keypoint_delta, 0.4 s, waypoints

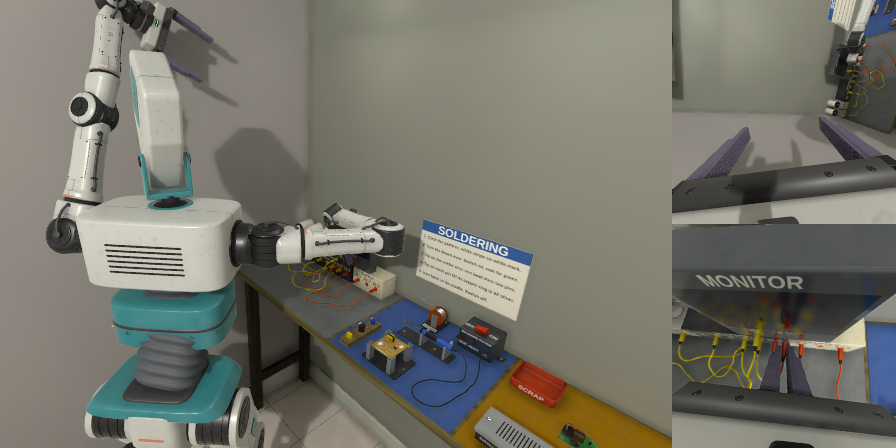R 70 594 1218, 23 87 43, 66 19 -73, 10. L -420 -100 1192, 67 45 60, -12 85 -51, 128. Base. Camera 1516, 1 34 94, 100 -4 0

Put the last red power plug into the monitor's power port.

R504500503506502493493498507 L500500500 B500500500
